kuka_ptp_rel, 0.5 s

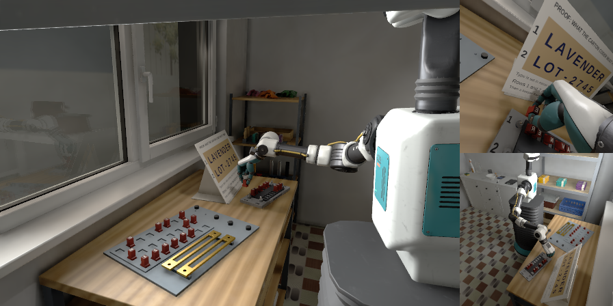R joints 12 65 80 55 -57 16, 467 -645 98, 0 1 -100, 92 -38 0, 5, tips 15 32 124, 16 59 126, 7 44 70, -10 41 61, -21 40 56. Torso joints 287. Base. Camera 254 582 544, 22 -94 -25, -97 -23 2

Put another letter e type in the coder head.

PTP_REL {A1 2.04, A2 4.48, A3 -17.74, A4 16.29, A5 3.86, A6 -21.15}
GRIP(0.0)
